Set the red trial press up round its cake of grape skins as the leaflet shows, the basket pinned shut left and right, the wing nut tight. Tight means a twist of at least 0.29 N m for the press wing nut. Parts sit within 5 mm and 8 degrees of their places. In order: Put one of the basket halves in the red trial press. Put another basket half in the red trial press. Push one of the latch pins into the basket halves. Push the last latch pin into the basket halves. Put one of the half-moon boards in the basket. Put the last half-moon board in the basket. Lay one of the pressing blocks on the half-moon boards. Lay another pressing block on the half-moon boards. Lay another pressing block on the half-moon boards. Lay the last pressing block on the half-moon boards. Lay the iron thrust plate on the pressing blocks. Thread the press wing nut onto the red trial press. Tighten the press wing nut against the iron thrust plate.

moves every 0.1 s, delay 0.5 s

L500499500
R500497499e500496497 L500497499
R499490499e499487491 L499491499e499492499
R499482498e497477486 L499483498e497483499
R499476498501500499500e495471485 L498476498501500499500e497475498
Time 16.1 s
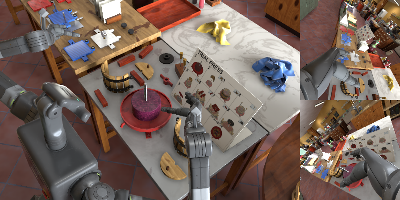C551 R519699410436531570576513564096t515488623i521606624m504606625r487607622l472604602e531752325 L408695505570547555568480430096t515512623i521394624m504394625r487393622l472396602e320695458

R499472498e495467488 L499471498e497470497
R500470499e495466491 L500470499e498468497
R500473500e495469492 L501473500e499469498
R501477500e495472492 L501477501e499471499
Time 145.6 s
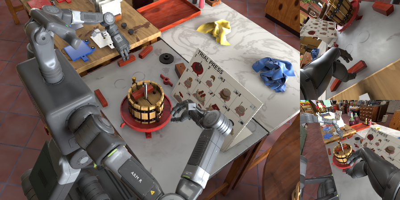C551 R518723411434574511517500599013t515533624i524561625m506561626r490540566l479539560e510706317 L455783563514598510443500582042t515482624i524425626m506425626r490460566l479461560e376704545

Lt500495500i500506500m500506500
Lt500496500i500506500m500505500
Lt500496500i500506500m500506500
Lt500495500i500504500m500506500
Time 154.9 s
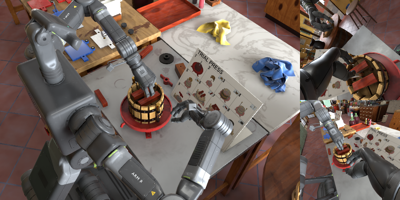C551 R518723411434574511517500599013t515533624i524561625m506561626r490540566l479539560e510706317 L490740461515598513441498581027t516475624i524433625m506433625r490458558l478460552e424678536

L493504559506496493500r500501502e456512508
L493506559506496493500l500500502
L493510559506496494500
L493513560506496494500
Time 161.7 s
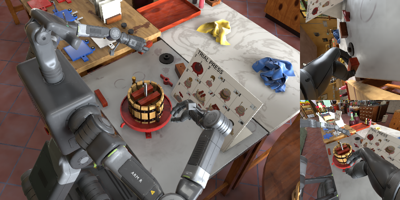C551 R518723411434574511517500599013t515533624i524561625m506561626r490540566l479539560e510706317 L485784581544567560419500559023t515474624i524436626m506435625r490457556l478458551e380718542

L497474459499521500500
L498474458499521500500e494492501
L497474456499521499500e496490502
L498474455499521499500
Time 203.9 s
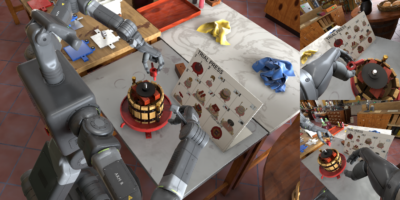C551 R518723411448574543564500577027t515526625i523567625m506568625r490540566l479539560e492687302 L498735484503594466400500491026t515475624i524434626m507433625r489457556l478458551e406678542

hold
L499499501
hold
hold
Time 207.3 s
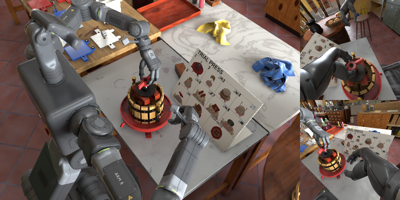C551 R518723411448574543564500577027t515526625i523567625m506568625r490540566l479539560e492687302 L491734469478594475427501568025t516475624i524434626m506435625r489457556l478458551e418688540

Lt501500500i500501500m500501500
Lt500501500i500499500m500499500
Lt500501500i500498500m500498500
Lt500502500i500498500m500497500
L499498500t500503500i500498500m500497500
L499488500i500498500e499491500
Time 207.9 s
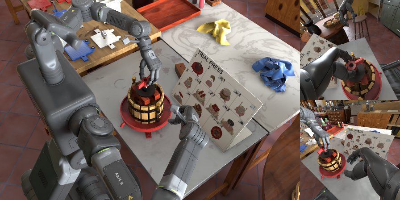C551 R518723411448574543564500577027t515526625i523567625m506568625r490540566l479539560e492687302 L491734469478594476429501570026t516475624i524434626m506434625r489457556l478458551e419688539

L499476500t500501500i500497500m500497500r500501502l500501501
L500468498499501497500t499500500r500500504l501502505
L500467496499502493500i499499499r500501503l500501503
L501474493498504488500m501499500r500502506l501502505
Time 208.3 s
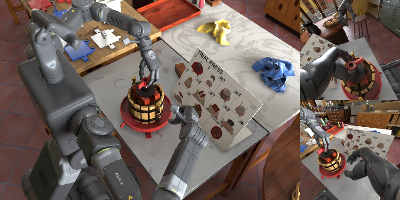C551 R518723411448574543564500577027t515526625i523567625m506568625r490540566l479539560e492687302 L490734469477594476429501570031t516477624i525431626m506432625r489457556l478458551e419689539

L501483491497504485500l500500503
L501492489496505484500r500501505l500500502
L502496488496505484500r500500502l500500502e494508503
L502498489496505484500r500500502l501501502
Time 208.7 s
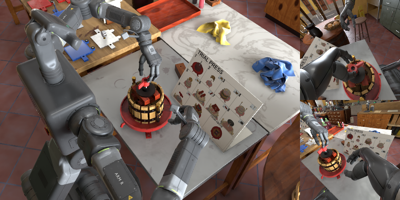C551 R518723411448574543564500577027t515526625i523567625m506568625r490540566l479539560e492687302 L491725468479595476429503571035t516479624i525428626m506429625r490458559l478459554e419685539

L501499491496505485500
L500500495497503490500
L499500498498501496500
hold
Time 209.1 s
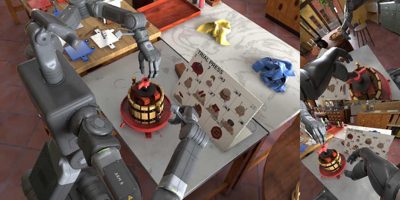C551 R518723411448574543564500577027t515526625i523567625m506568625r490540566l479539560e492687302 L492719464497596473436519574036t515479624i524428625m507428625r490460565l478460557e417686540

hold
hold
Lt504498500i500496501
Lt529484498i501479500m500487503r500501505l500500501
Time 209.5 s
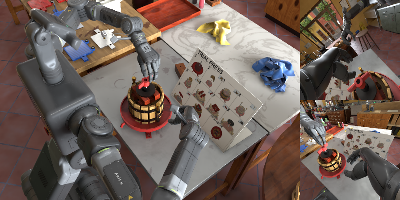C551 R518723411448574543564500577027t515526625i523567625m506568625r490540566l479539560e492686302 L493719461511594468444532576036t515479624i524428625m507428625r490460566l479461559e414690541

Lt548464485i502457492m500461502r499493532l500501513
Lt546446468i503442478m499442492r495453553l492479540
Lt518439457i501456477m498441479r493408532l483436537
Lt493451463i500477483m498465481r494410500l481423512
Lt486473480i500492493m499485489l488441485
Lt491493497i499501501m499498498l497476485
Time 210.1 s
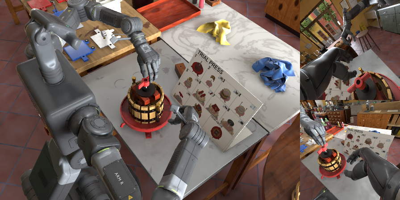C551 R518723411448574543564500577027t515526625i523567625m506568625r490540566l479539560e492686302 L493719460511594468444533576037t525475625i524421626m507425626r490460568l479461560e414690541

Lt497507507i494523518m499522513r501506504l499494495
Lt494521513i490555527m499568514r503549517l502519512
Lt483534511i493577519m501594481r506588494l511562511
Lt471543501i498566505m502573453r506581460l517577481
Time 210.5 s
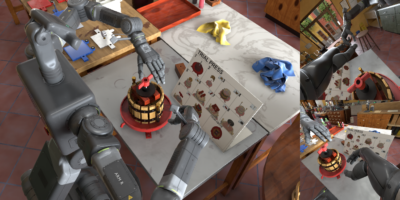C551 R518723411448574543564500577027t515526625i523567625m506568625r490540566l479539560e492686302 L493719460511594468444533576032t568407581i526362603m505356611r483376614l462403603e414690541

Lt473536493i501538496m502532456r504543448l514554460
Lt481523492i501513497r502510467l509518464
Lt491510496i500505499m501501493
Ll501500495
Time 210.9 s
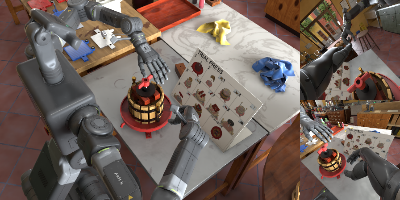C551 R518723411448574543564500577027t515526625i523567625m506568625r490540566l479539560e492686302 L493719460511594468444533576007t556407584i520385620m504384624r484378615l460385593e414690541

L500505501t498502499i500502500l500500498
L500517501500501499500
L499526501
L498529501
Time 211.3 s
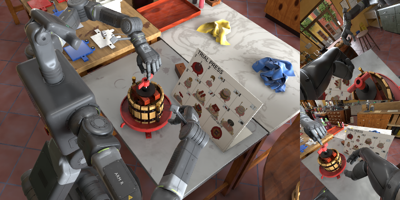C551 R518723411448574543564500577027t515526625i523567625m506568625r490540566l479539560e492686302 L493719460511594468444533576000t526452582i517450625m506457577r490459569l477461565e414690541

L496525500
L492520499i500501500
L485511501e488502504
L476505505i500500501e478498507
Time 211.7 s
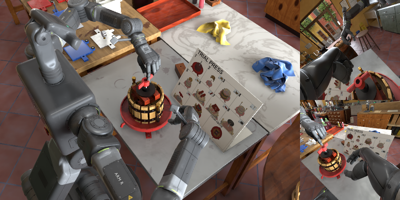C551 R518723411448574543564500577027t515526625i523567625m506568625r490540566l479539560e492686302 L493721460511594468444533576000t521455580i517453624m507457574r490459566l478461560e414692541

L472501513
L475500521
L484501529
L495500533i500501500
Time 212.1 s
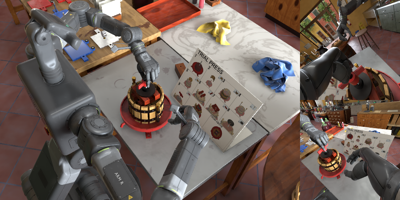C551 R518723411448574543564500577027t515526625i523567625m506568625r490540566l479539560e492686302 L492732460512594468445533577000t521456580i517452624m507457574r490459566l478461560e413697542

L507500532
L519500528
L527500518e518501497
L532500508i500501500e527499495
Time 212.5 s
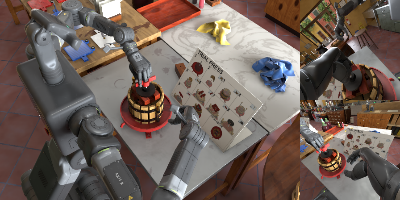C551 R518723411448574543564500577027t515526625i523567625m506568625r490540566l479539560e492687302 L483733464512594468445533577000t521456580i517451625m507457574r490459566l478461560e403698544

L532500496i500501500e530498494
L528501485i499499500
L520500475
L509499469i499498501
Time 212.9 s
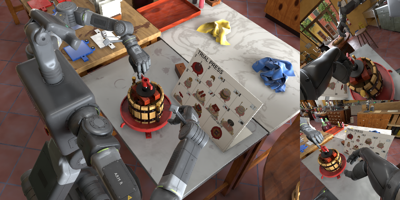C551 R518723411448574543564500577027t515526625i523567625m506568625r490540566l479539560e492687302 L484734476512594468445533577000t521456580i517452625m507457574r490459566l478461560e399700545

L497500468
L485500471
L476500479i499497501e491491504
L469500488i499496501
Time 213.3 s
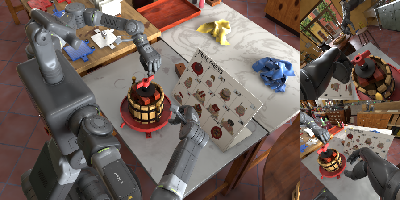C551 R518723411448574543564500577027t515526625i523567625m506568625r490540566l479539560e492687302 L496734475511594468445533577000t521456580i518456623m507457574r490459566l478461560e410700543

L467500500
L467500511
L475500522
L483500529
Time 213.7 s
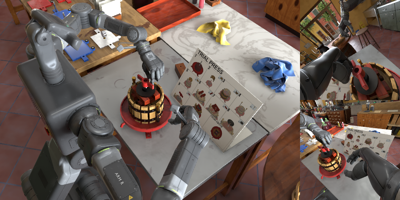C551 R518723411448574543564500577027t515526625i523567625m506568625r490540566l479539560e492687302 L497734464511594468445533577000t521456580i518454624m507457574r490459566l478461560e415699541

L496500532i500503499
L508500533i500504499e492503501
L519501528i501505499e506500499
L527501520e517502497
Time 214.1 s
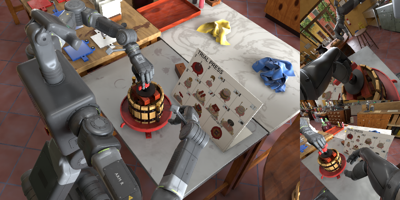C551 R518723411448574543564500577027t515526625i523567625m506568625r490540566l479539560e492687302 L485734462512594468445533577000t521456580i517448625m507457574r490459566l478461560e406697544

L531501507i500503499e526503495
L533500496e532502493
L528500484e532499492
L520500475i499498500e526497493
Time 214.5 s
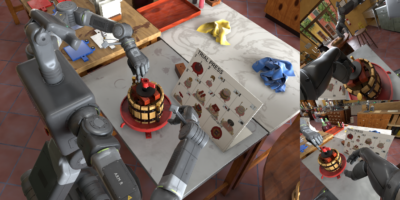C551 R518723411448574543564500577027t515526625i523567625m506568625r490540566l479539560e492687302 L482735473512594468445533577000t521456580i517448626m507457574r490459566l478461560e398700545

L508500470
L497499468
L485499471
L475500477i499495502
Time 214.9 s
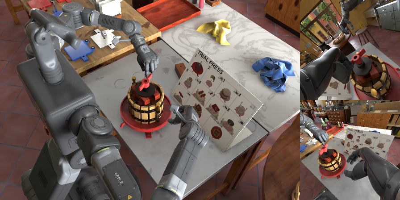C551 R518723411448574543564500577027t515526625i523567625m506568625r490540566l479539560e492686302 L494735477511594468445533577000t521456580i518454624m507457574r490459566l478461560e406700543

L469500488i499494502
L466500500i499496501e474496508
L468500512e468496509
L474500522
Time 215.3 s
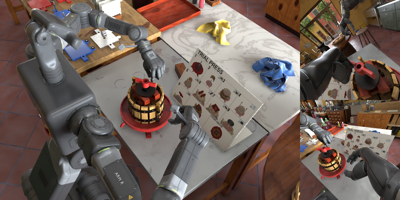C551 R518723411448574543564500577027t515526625i523567625m506568625r490540566l479539560e492686302 L499735467511594468445533577000t521456580i518455623m507457574r490460566l478461560e415699541

L484501529
L496500533i499498501
L509500532
L520500528
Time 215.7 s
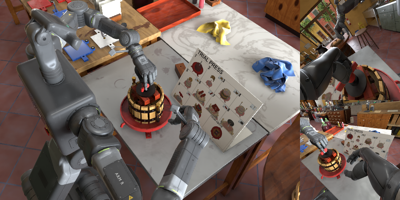C551 R518723411448574543564500577027t515526625i523567625m506568625r490540566l479539560e492687302 L488736461512594468445533577000t521456580i517451625m507457574r490459566l478461560e409697543

L528500518
L532500508
L531501495i500501500e529498494
L528501484i500501500
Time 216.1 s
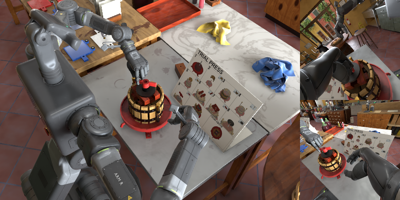C551 R518723411448574543564500577027t515526625i523567625m506568625r490540566l479539560e492687302 L481736470512594468445533577000t521456580i517451625m507457574r490459566l478461560e398698545

L520500475
L510500469
L497500469i499497501
L484500471
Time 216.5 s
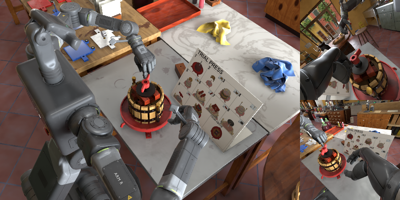C551 R518723411448574543564500577027t515526625i523567625m506568625r490540566l479539560e492687302 L490736478511594468445533577000t521456580i517451625m507457574r490459566l478461560e403701544

L474499478i499497501e491490504
L468500488
L473500496
L483500500
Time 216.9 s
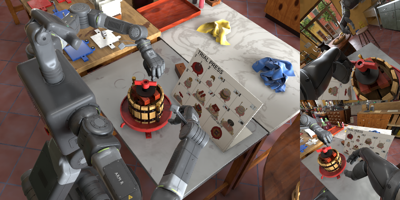C551 R518723411448574543564500577027t515526625i523567625m506568625r490540566l479539560e492687302 L499737469511594468445533577000t521456580i518454624m507457574r490459566l478461560e414700541

hold
Li500502499
hold
L498499502
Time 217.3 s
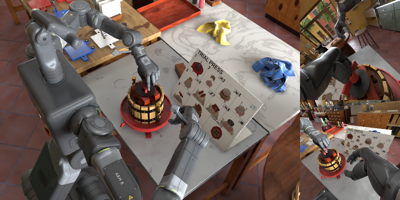C551 R518723411448574543564500577027t515526625i523567625m506568625r490540566l479539560e492687302 L491737461512594468445533577000t521456580i517450625m507457574r490459566l478461560e412697542

L490499508i499499500
L482500516i499498501
L481500524i500499500
L487500529i500502499
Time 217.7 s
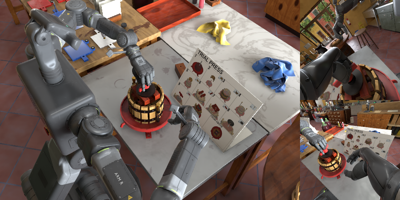C551 R518723411448574543564500577027t515526625i523567625m506568625r490540566l479539560e492687302 L487737460512594468445533577000t521456580i517450625m507457574r490460566l478461560e409697543

L498500531i501505498e482503503
L509500530i501507498e494502501
L519500525i502510497e507501499
L525501518i501509497
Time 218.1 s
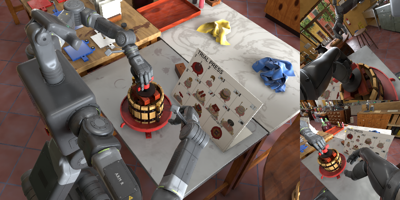C551 R518723410448574543564500577027t515526625i523567625m506568625r490540566l479539560e492687302 L484737463512594468445533577000t521456580i516447626m507457574r490459566l478461560e405697544

L529500508i500504498
L530500499i501504498
L527500488
L521500480i500502499
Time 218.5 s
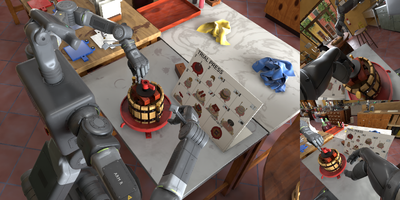C551 R518723411448574543564500577027t515526625i523567625m506568625r490540566l479539560e492687302 L482737474512594468445533577000t521456580i517449625m507457574r490459566l478461560e398699545

L512500474
L504500471e516493495
L493500471e508491498
L484500474e500490501
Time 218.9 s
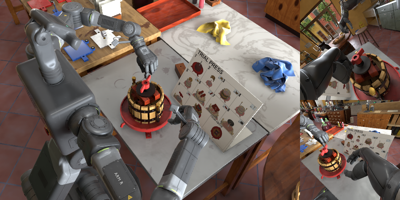C551 R518723411448574543564500577027t515526625i523567625m506568625r490540566l479539560e492687302 L493737478511594468445533577000t521456580i518459621m507457574r490459566l478461560e406700544

L475500481
L471500488
L476500496
L483499500
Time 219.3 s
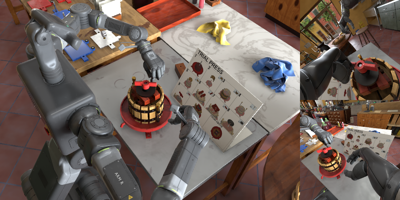C551 R518723411448574543564500577027t515526625i523567625m506568625r490540566l479539560e492687302 L499738469511594468445533577000t521456580i519462620m507457574r490459566l478461560e415699541

Li501504498
L494500501i501505498
hold
Li501507497
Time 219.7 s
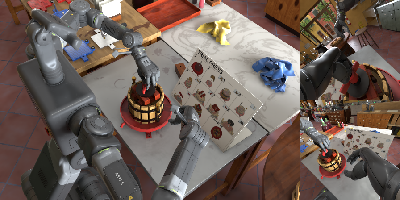C551 R518723411448574543564500577027t515526625i523567625m506568625r490540566l479539560e492687302 L492738460512594468445533577000t521456580i518459621m507457574r490459566l478461560e413696542

Li501509496
Li502510496
Li503514494
L495500501
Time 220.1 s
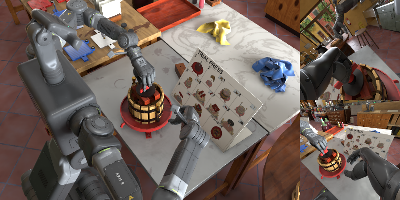C551 R518723411448574543564500577027t515526625i523567625m506568625r490540566l479539560e492687302 L488738460512594468445533577000t521456580i517452624m507457574r490459566l478461560e410696543

L493500502i502511495
L491500504i502511495
L490500504
L491500504i502512495
Li502512495
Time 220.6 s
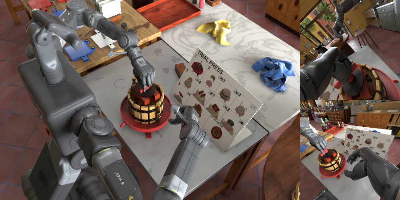C551 R518723411448574543564500577027t515526625i523567625m506568625r490540566l479539560e492687302 L488738460512594468445533577000t521456580i517452624m507457574r490460566l478461560e409696543

hold
L494500501
hold
Li503516494
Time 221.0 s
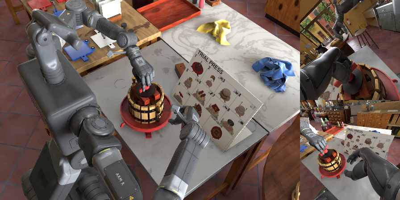C551 R518723411448574543564500577027t515526625i523567625m506568625r490540566l479539560e492687302 L487738461512594468445533576000t521456580i517449625m507457574r490459566l478461560e408696543

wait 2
L494500501
L493500502i502516494
L492500503
L492500503i503516494
Li503516494
